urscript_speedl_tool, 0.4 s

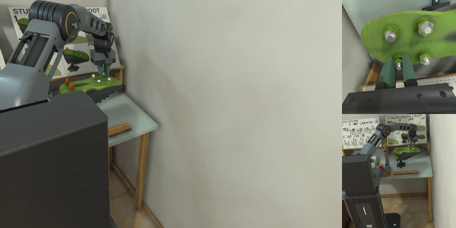R -245 475 960, 0 100 -1, -79 0 -61, 16. Base. Camera 689, 8 57 82, 99 -14 0

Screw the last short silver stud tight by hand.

speedl(in_tool([0.001, 0.000, 0.001, -0.01, 0.01, 1.10]), a=5)
rq_move(171)
set_base([0.000, 0.000, 0.000])
